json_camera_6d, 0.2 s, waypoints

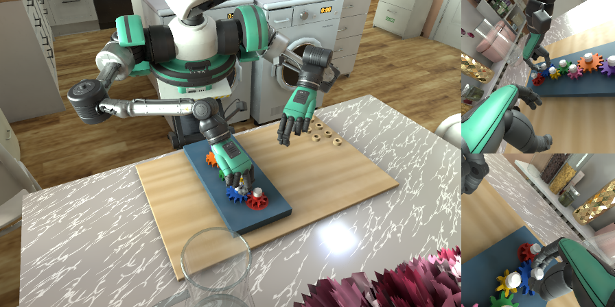R 24 84 833, 2 77 63, 65 47 -60, 16, tips 16 30 124, 23 59 125, 5 62 125, -10 43 56, -22 42 51. L 168 -55 902, 1 76 65, 49 -57 66, 56, tips 15 -11 124, 24 -82 125, 6 -82 125, -10 -40 66, -22 -39 60. Base. Camera 1447, 0 -76 -65
{"right": {"position": [0.024, 0.084, 0.833], "rotation": [0.758, -0.425, 0.495, 0.652, 0.469, -0.596], "gripper": 0.016, "thumb": [0.016, 0.030, 0.124], "index": [0.023, 0.059, 0.125], "middle": [0.005, 0.062, 0.125], "ring": [-0.010, 0.043, 0.056], "little": [-0.022, 0.042, 0.051]}, "left": {"position": [0.168, -0.055, 0.902], "rotation": [-0.873, -0.313, 0.374, 0.488, -0.570, 0.661], "gripper": 0.056, "thumb": [0.015, -0.011, 0.124], "index": [0.024, -0.082, 0.125], "middle": [0.006, -0.082, 0.125], "ring": [-0.010, -0.040, 0.066], "little": [-0.022, -0.039, 0.060]}, "base": [0.000, 0.000, 0.000]}

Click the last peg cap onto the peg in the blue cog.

{"right": {"position": [0.023, 0.083, 0.833], "rotation": [0.758, -0.426, 0.494, 0.652, 0.470, -0.595], "gripper": 0.021, "thumb": [0.016, 0.027, 0.124], "index": [0.023, 0.062, 0.125], "middle": [0.005, 0.065, 0.125], "ring": [-0.010, 0.043, 0.056], "little": [-0.021, 0.042, 0.051]}, "left": {"position": [0.168, -0.055, 0.902], "rotation": [-0.873, -0.313, 0.374, 0.488, -0.570, 0.661], "gripper": 0.056, "thumb": [0.015, -0.011, 0.124], "index": [0.024, -0.082, 0.125], "middle": [0.006, -0.082, 0.125], "ring": [-0.010, -0.040, 0.066], "little": [-0.021, -0.039, 0.060]}, "base": [0.000, 0.000, 0.000]}
